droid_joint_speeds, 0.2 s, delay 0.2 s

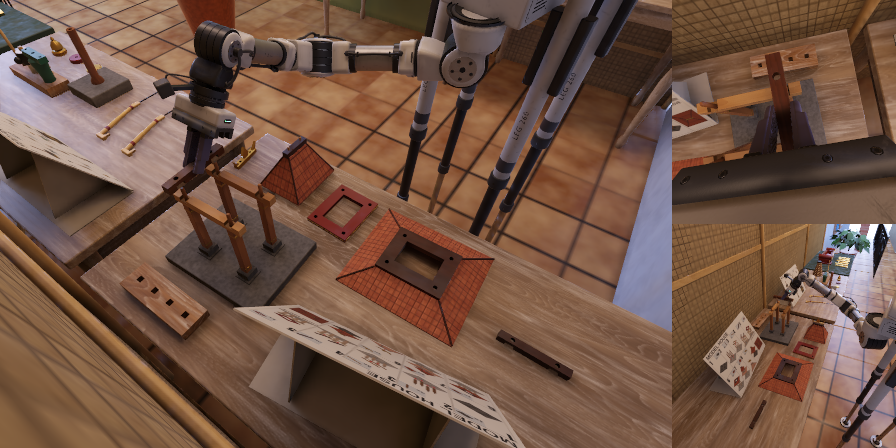R joints 60 81 -60 89 -107 85 8, 874 -172 267, 56 13 -82, 24 -97 1, 17. Torso joints 641. Base. Camera 1051 418 776, -43 -45 -78, -73 69 0

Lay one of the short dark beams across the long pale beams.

[0.01, -0.02, -0.02, 0.02, -0.01, -0.01, 0.00, 1.00, 0.000, 0.000, 0.000, 0.00]
